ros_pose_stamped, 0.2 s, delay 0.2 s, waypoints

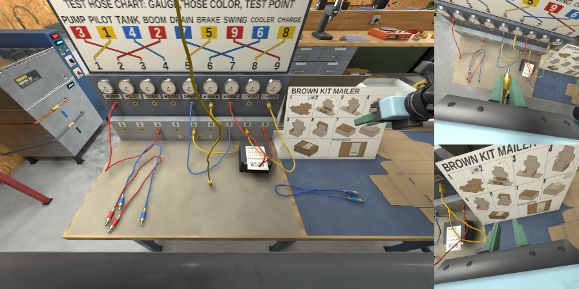R 504 -439 262, 57 0 -82, 0 -100 0, 27. L 468 55 545, 32 1 -95, 0 -100 -1, 14. Base. Head 0 47. Camera 141 0 551, 68 0 -73, 0 -100 0
right_pose: {position: {x: 0.5041, y: -0.4390, z: 0.2620}, orientation: {x: -0.954, y: -0.002, z: -0.300, w: 0.001}}
right_gripper: {position: 0.0266}
left_pose: {position: {x: 0.4678, y: 0.0549, z: 0.5454}, orientation: {x: -0.987, y: -0.002, z: -0.163, w: 0.005}}
left_gripper: {position: 0.0138}
base: {forward: 0.0000, left: 0.0000, turn_left: 0.000}
head: {pan: 0.000, tilt: 0.819}

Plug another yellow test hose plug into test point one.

right_pose: {position: {x: 0.5041, y: -0.4387, z: 0.2623}, orientation: {x: -0.954, y: -0.002, z: -0.301, w: 0.001}}
left_pose: {position: {x: 0.4742, y: 0.0634, z: 0.5269}, orientation: {x: -0.987, y: -0.001, z: -0.160, w: 0.003}}
left_gripper: {position: 0.0003}
base: {forward: 0.0000, left: -0.0004, turn_left: 0.000}
head: {pan: -0.001, tilt: 0.805}
